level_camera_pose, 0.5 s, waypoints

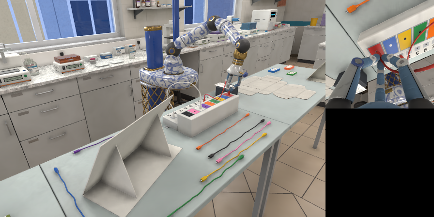R 382 446 1194, -20 98 -1, -96 -20 20, 6, tips 0 -8 147, 8 9 148, -9 8 147. Base. Camera 593, -2 42 91, 100 4 0
R596611548480598499404480520006t500500500i500500500m500500500 B500500500

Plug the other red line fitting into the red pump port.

R596614548480598499404480520020t500522486i474480478m526482479 B500499500
